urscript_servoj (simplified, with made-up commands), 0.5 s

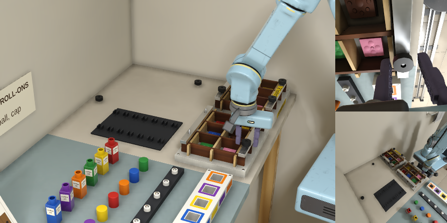R joints -53 23 -26 135 16 30 74, 359 179 79, 0 0 -100, -97 -26 0, 34. Torso joints 455. Camera -123 1366 855, 45 -75 -48, -86 -52 1
servoj([-0.9279, 0.4033, -0.4624, 2.3563, 0.2767, 0.5235, 1.3001])
rq_move(133)
set_torso([0.455])

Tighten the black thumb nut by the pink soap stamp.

servoj([-0.7071, 0.3638, -0.1361, 2.3710, -0.0161, 0.4778, 0.4963])
